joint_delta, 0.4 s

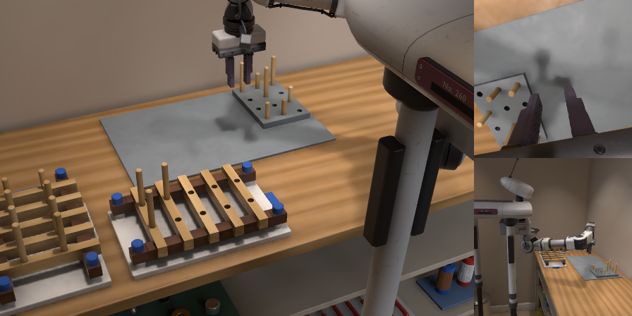R joints 34 98 -82 95 -81 97 -118, 754 128 156, 0 0 -100, 1 100 0, 29. Torso joints 655. Base. Camera -469 652 855, 76 -32 -57, -39 -92 0

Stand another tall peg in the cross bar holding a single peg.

R517493484366473500346500 B500500500
